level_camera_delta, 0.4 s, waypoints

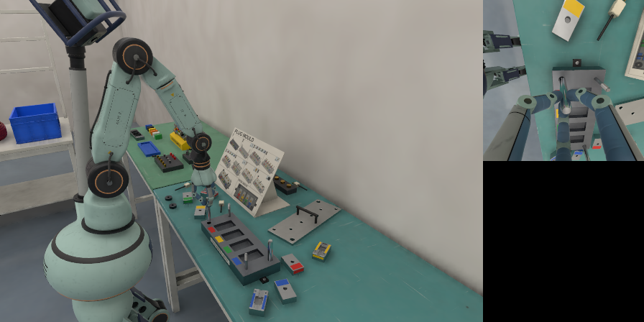R -145 633 1091, 5 100 2, 100 -5 -3, 9, tips 0 -10 146, 12 7 146, -12 7 146. Base. Camera 765, -1 39 92, 100 2 0

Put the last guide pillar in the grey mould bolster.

R499507498500500499501t500517490i474487481m527487480 B500500500
